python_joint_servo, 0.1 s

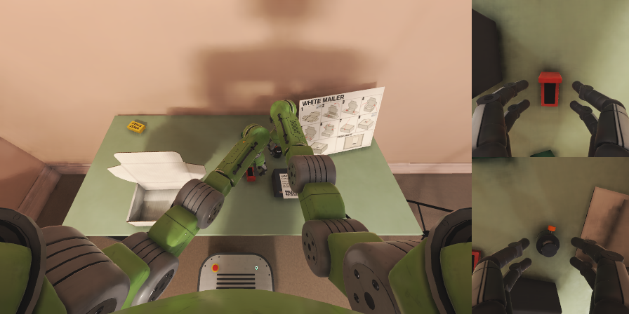R joints -2 24 47 12 21 -96 99, 636 -212 69, 6 -14 -99, 40 -90 15, 65, tips 18 -40 147, 18 41 146, -18 41 146, -18 -41 146. L joints -32 13 52 22 33 -105 -21, 511 -70 51, 0 0 -100, -7 100 0, 69, tips 19 42 147, 18 -43 147, -18 -43 147, -18 42 147. Torso joints 756. Base. Head 0 57. Camera 103 -1 809, 54 0 -84, 0 -100 0
right.servo_j([-0.039, 0.426, 0.817, 0.217, 0.366, -1.683, 1.722])
right.gripper.move(0.065)
right.move_thumb(0.018, -0.040, 0.147)
right.move_index(0.018, 0.041, 0.146)
right.move_middle(-0.018, 0.041, 0.146)
right.move_ring(-0.018, -0.041, 0.146)
left.servo_j([-0.558, 0.224, 0.907, 0.377, 0.573, -1.828, -0.364])
left.gripper.move(0.069)
left.move_thumb(0.019, 0.042, 0.147)
left.move_index(0.018, -0.043, 0.147)
left.move_middle(-0.018, -0.043, 0.147)
left.move_ring(-0.018, 0.042, 0.147)
torso.move(0.756)
base.move(0.000, 0.000, 0.000)
head.move(0.000, 0.999)

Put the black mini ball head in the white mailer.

right.servo_j([-0.039, 0.469, 0.698, 0.219, 0.323, -1.582, 1.676])
right.gripper.move(0.057)
right.move_thumb(0.018, -0.036, 0.147)
right.move_index(0.018, 0.036, 0.146)
right.move_middle(-0.018, 0.036, 0.146)
right.move_ring(-0.018, -0.036, 0.146)
left.servo_j([-0.558, 0.251, 0.817, 0.377, 0.531, -1.735, -0.411])
left.gripper.move(0.061)
left.move_thumb(0.019, 0.037, 0.147)
left.move_index(0.018, -0.038, 0.147)
left.move_middle(-0.018, -0.038, 0.147)
left.move_ring(-0.018, 0.037, 0.147)
